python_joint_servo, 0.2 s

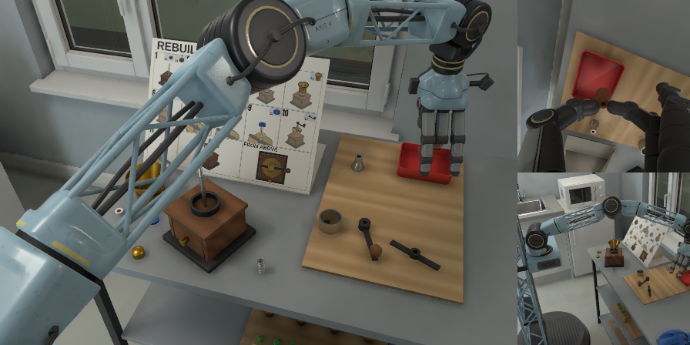R joints 12 69 -39 44 37 76 121, 897 -385 109, 0 0 -100, -94 -35 0, 10, tips 0 -19 158, 30 97 176, 0 15 160, -30 95 176. Torso joints 520. Base. Camera -25 -351 769, 70 28 -66, 35 -94 -3
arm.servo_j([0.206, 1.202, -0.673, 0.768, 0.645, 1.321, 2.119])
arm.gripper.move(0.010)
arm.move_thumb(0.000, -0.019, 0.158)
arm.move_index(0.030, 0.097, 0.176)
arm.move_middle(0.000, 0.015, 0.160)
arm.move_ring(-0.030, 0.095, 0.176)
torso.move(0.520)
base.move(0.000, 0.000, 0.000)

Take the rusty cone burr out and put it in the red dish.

arm.servo_j([0.204, 1.196, -0.673, 0.779, 0.646, 1.316, 2.115])
arm.gripper.move(0.000)
arm.move_thumb(0.000, -0.014, 0.156)
arm.move_index(0.030, 0.098, 0.176)
arm.move_middle(0.000, 0.007, 0.156)
arm.move_ring(-0.030, 0.095, 0.177)
base.move(0.019, 0.000, 0.000)
